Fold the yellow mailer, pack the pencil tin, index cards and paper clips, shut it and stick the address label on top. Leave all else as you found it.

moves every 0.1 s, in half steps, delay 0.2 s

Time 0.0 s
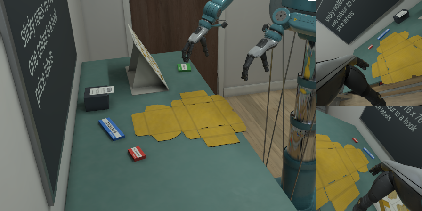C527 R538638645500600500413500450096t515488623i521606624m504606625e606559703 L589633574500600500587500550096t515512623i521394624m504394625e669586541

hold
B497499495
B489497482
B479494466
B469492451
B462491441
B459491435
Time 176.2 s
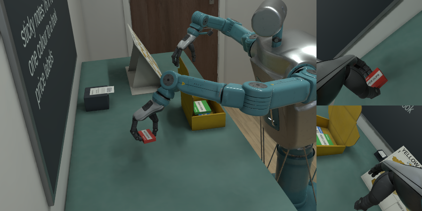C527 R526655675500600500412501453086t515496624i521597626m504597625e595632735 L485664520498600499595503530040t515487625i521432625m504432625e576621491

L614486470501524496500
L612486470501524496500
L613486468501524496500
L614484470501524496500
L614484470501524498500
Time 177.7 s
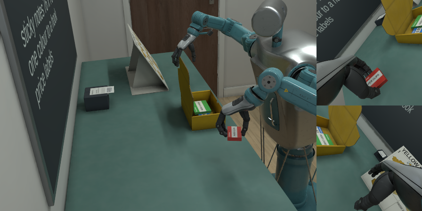C527 R526655675501600500412501453086t515496624i521597626m504597625e595632735 L553654502499600500598500480040t515487624i521432625m504432625e637633467

B483499498
B468498496
B456497495
B450496495
B451496495
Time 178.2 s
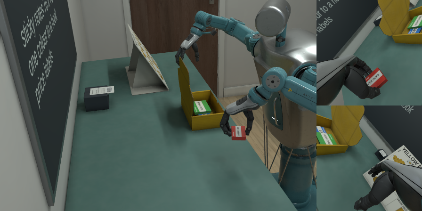C527 R533655677501600500412501453086t515496624i521597626m504597625e603632736 L559655504500600500598500480040t515487624i521432625m504432625e643633468

B459497496
B472498497
Lt500479497 B489499499
hold
hold
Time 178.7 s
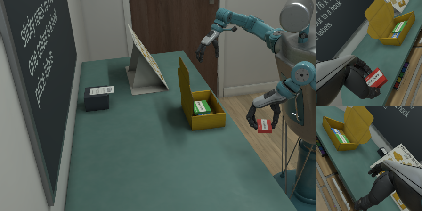C527 R559654684500600500411500455086t515496624i521597626m504597625e628632742 L581654511499600500598500478040t515487624i521432625m504432625e664633474

L491500516500498500500 B499500500
L482500536500494500500
L466504563500492500500
L450508581499488502500
L444510594499486502500
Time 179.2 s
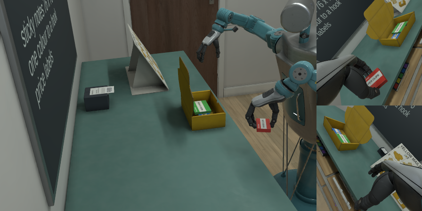C527 R559655684500600500411501455086t515496624i521597626m504597625e628632743 L580654514500600500598500480040t514487624i521432625m504432625e661632474

L445508598501486503500
L445508598502486501500e387466534
L445508598502486501500
L445508598499486502500
L445508598499486502500
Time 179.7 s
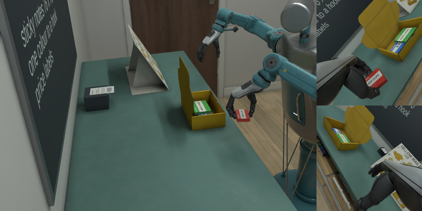C527 R559655684501600501411501455086t515496624i521597626m504597625e629632743 L566657538499600500600501492040t514487624i521432625m504432625e634624478

L443508597501486503500
L443508596501486503500e408482587
L446508594499486502500e420480588
L449506591499488502500
L459506571501490503500
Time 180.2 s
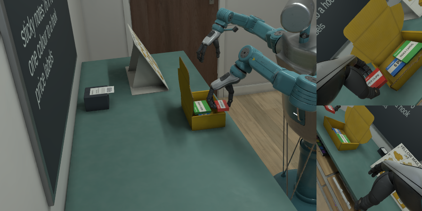C527 R559655684500600501411501455086t515496624i521597626m504597625e629632743 L551659563499600500600501505040t514487624i521432625m504432625e606619497

L473504548501494503500
L487502523
hold
hold
hold
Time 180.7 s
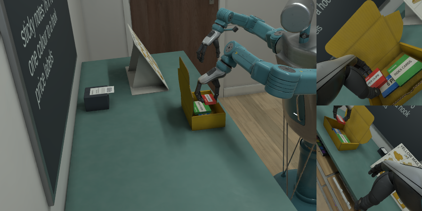C527 R559655684500600500411501455086t515496624i521597626m504597625e629632743 L542660580498600499599502512040t514487624i521432625m504432625e594617514

L498526499t502479497
L496554499500498500500
L494570498
L496566499e497526497
L498552499e499518497
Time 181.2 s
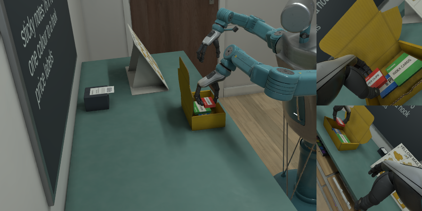C527 R559655684501600500411501455086t515496624i521597626m504597625e629632743 L541668579498600500599502513040t514487624i521432625m504432625e593622514

L498536499e498516499
L496528499
L496526499
L498522499
L498518499
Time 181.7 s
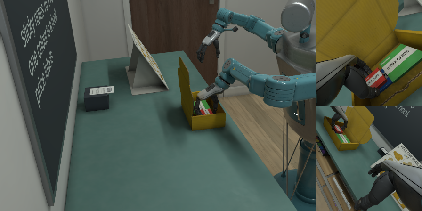C527 R559655684501600500411501455086t515496624i521597626m504597625e629631743 L540678579498600500599502513040t514487624i521432625m504432625e593626514

hold
L500508500
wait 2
Lt501489499i500506499m500503499
Lt501500500i500501500m500501500
Lt500501500i500499500m500499500
Lt500501500i500498500m500498500
Lt500501500i500497500m500497501
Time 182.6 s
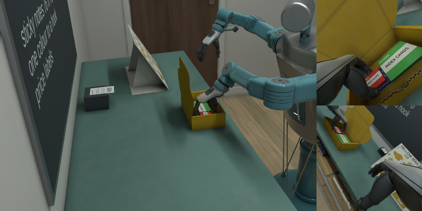C527 R559655684500600500411501455086t515496624i521597626m504597625e629631743 L540681579497600500599503513041t514488624i521432626m504432625e592628514

Lt500502500i500497500m500496501
L502506501501500498500t500506500i500489500m500486501
Lt501504500m500484501
L500504500t501501500m500481501
Lt501497500m500493500
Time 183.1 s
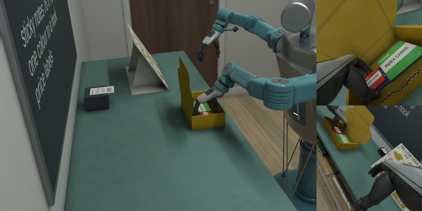C527 R559655684500600500411501455086t515496624i521597626m504597625e629631743 L540682579498600500599503513052t514493624i521424626m504427624e592628514

L500498500t501495500i500499500m500501500
Lt500495500m500504500
L500492500
L502480501t500498500m500502500
L504464499
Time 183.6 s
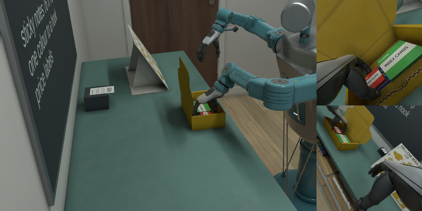C527 R559655684500600500411501455086t515496624i521597626m504597625e629631743 L540682579498600500599502513056t515490624i521419626m504417625e592628514

L506452500
L506438500
L506424502e508454500
L506422500
L508430502
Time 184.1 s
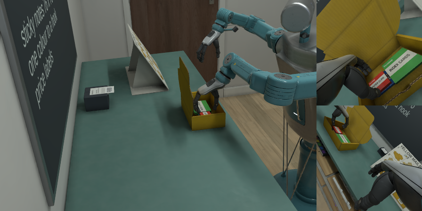C527 R559655684500600500411501455086t515496624i521597626m504597625e629631743 L541670579498600500599502513054t515488624i521419626m504419625e593623513

L506452502
L502476501
hold
hold
hold
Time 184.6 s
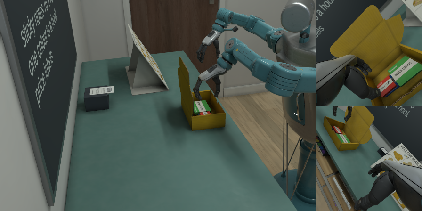C527 R559655684500600500411501455086t515496624i521597626m504597625e629631743 L543657579498600500599502513054t515488624i521419626m504419625e595615514

hold
hold
L499502502
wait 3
R498498493499494504500t500507500i500495500m500494500 L504498493499506502500t500495500i500505500m500506500
R494496486498488508500t500512500i500490500m500489500 L509496484501514503500t500489500m500510500
R491492476496478511500t500513500i500489500m500488500 L514494469501524504500i500505500m500505500
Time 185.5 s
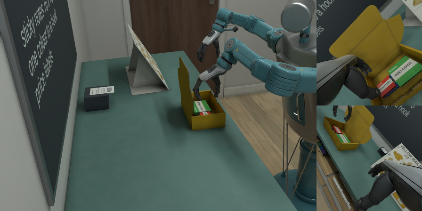C527 R558655684500600500411500454085t515496624i521597626m504597625e629631743 L543657580498600500599502512054t515488624i521419626m504419625e595615514

R487488467497470516500t500513500i500489500m500488500 L519492460502532507500t500496500i500505500m500505500
R487486462497466518500t500512500i500489500m500488500 L520490456502536507500t500501500i500502500m500501500
R485488462495464517500t500511500i500489500m500488500 L520488454502538507500t500494499i500506499m500504499
R484488464495464517500t500505500m500497500 L520490454502538507500t500499500i500503500m500502500
R485488462495466517500t500506499i500495499m500498499 L523490453502538507500t500494499i500505499
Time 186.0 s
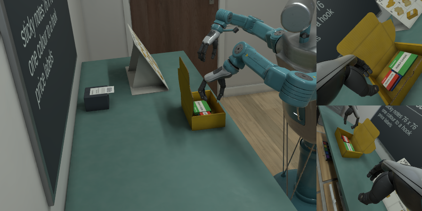C527 R555652676487599495428487432045t515517624i521578626m504577625e626632742 L547655569492600502598508483037t515479624i521427625m504428625e606619498

R485488462494466519500t500499500i500497500m500498500 L523490453502538507500t501487497i500509498m500505499e562514448
R484488464494464519500t500503500i500497500m500495500 L520488454502538507500t500501500i500499500m500499500
R484488464497464518500t500500501i500499500m500500501 L520490454502536507500m500499500
R483488461497466518500t501514498i500491498m500497499 L517490457502536507500
R483488461494466519500t500501500i500499500m500499500 L513490466501536509500
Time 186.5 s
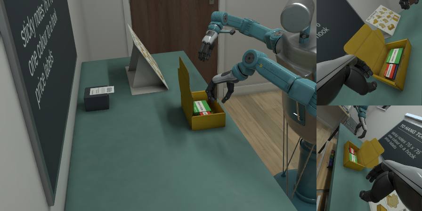C527 R550648665474595484456474414036t515521624i521572625m504572625e619635740 L553652558487599508586515452028t515474623i521431625m504430625e621624484

R484488464494464519500t500505499i500496500m500497500 L504488480500536513500
R483488466495464517500t499495501i500503501m500499501 L498488493499536516500
R484488464497464518500 L491488501500534519500
R482488463497466518500i500503500 L490488505500532519500
R482488463494466519500e458512474 L487488507500532521500
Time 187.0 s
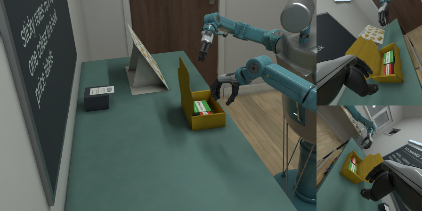C527 R545645655466589471490466407031t515524624i521569625m504571626e609639736 L553649553478597514564525427033t515477624i521429625m504429625e628629480

R482488463494464519500 L489488507500534521500
R482488463496464520500 L487488507500534521500
R482490463497466518500 L488490505500532521500
R482490463495466517500 L488490505500532521500
R482488463495466517500 L490488505500534519500
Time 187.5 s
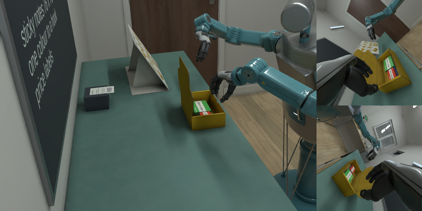C527 R541642646463582457523463410033t515523624i521571625m504571626e599642729 L550646555467592521537534414033t515477624i521429625m504429625e626631481

R480488462497466518500 L488488505500534519500
R480488462497464518500 L488490505500532521500e480508511
R482488463496464520500 L487490507500532521500
R482488463494466519500 L487488507500532521500
R480488462495466517500 L487488507500534521500
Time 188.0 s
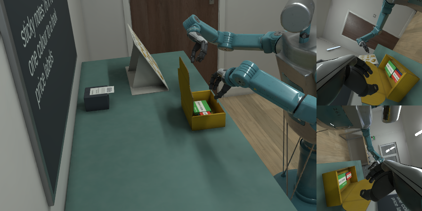C527 R536638635467575442556466424033t515523624i521571625m504571626e586645717 L547643557459585533504538407033t515477624i521429625m504429625e622635483

R476490463497466518500e461480438 L488488505500534521500
R471492464497468518500 L486488504500532519500
R455494469498476514500 L486490504500532519500
R441498475498484508500 L486490504500532521500
R440502484499492504500 L486488504500532521500
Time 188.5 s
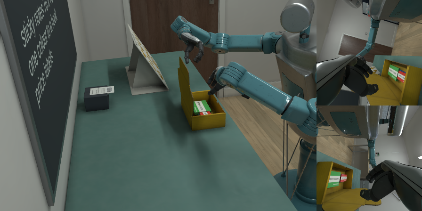C527 R528635625476567429582474448033t515523624i521571625m504571626e573640696 L543639559456576548466535413033t515477624i521429625m504429625e612638490

R450504491 L486488506500532519500e465490533
R470504497 L483488507500532519500
L478490504500530519500
L458496500500522515500
L440500496499514510500
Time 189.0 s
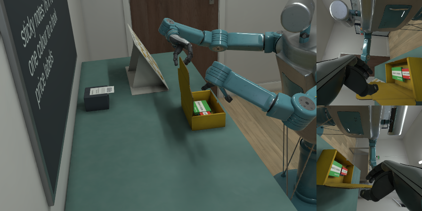C527 R519636622478566428584475452033t515523624i521571625m504571626e569632683 L539636560458568560439528426033t515477624i521429625m504429625e604637497

L440504496
L453504496
L474502496
hold
L498500499
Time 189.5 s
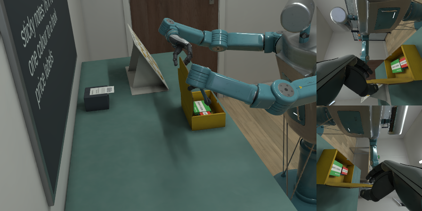C527 R518636622477566428584476451033t515523624i521571625m504571626e569632683 L527636560460566564431524432033t515477624i521429625m504429625e593631513

hold
hold
R500512500 L498512499
R500524500 L496526501
R500536500500504500500 L497536501501496498500
R500538500501508498500 L499538502501492496500
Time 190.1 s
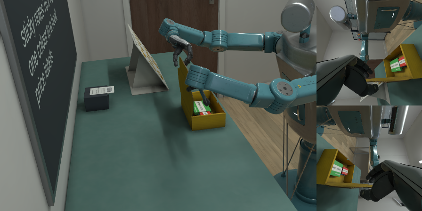C527 R518637622477566428584476451033t515523624i521571625m504571626e569633683 L526637560459566563431524431033t515477624i521429625m504429625e592630514

R501532498501512496500 L501532503499488496500e518524470
R501522498502516494500 L501524503500486494500
R503512497500520492500 L503512503502480492500
R504502495501526490500 L503504505503474490500
R504498493502530488500e518514543 L502496507502470488500
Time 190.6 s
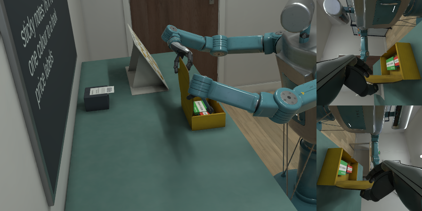C527 R518645622472567432577474442033t515523624i521571625m504571626e571641689 L526645560456568559439527425033t515477624i521429625m504429625e595636508

R506496494500534485500 L504496508502466486500
R509498497500536485500 L506496506502464486500
R509498497500536485500 L508498507502464486500
R512498495500536485500m499500499 L510498507502464486500
R510498495500536485500t502501499 L510498507502464486500e533484466
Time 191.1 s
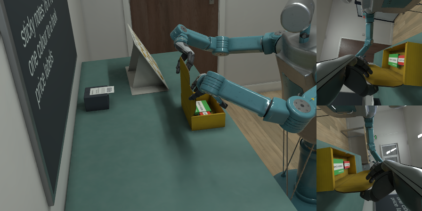C527 R519645621462572443554467422034t514522625i521571625m505571626e575645699 L527645561449572546467533411034t515478624i521429625m504429625e603640499

R511498493500536485500 L510498509503464484500m500500501
R511496493502538486500t502502500 L507496511503462484500t502498501
R511496491502538486500t502501500m500501500 L509498513502462486500
R515496486500536485500t502506499i500497499m500499500e509472519 L509498518502464488500
R523498472499526489500t502511498i500494499m500498500 L515498532503474490500
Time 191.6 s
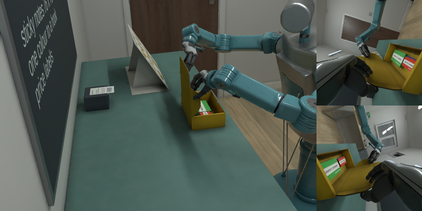C527 R522645620455579458521464409034t514521624i521571625m504570624e580645708 L529645563446579530503537407035t514479625i521429625m504429625e610636491

R529500461500514494500t502514498i500493499m500498500 L517498545502486492500m499499500
R520500469499506496500t502513498 L512500535501494496500t503495499
Rt501499501i500505501m500503501 Lt503493499
Rt501496501 Lt503492499
Rt501495501 L501500503t503493499m501500500
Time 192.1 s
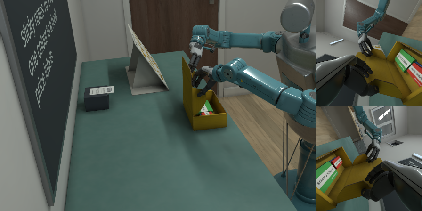C527 R526645614454582466503463407025t514526624i521565624m504568624e580640710 L532645570447582521520537409036t515480625i521429625m504429626e611631490

hold
R501502498t502500500 Lt502493498
Rt502502499 Lt501493498
hold
Lt500495499m500501500
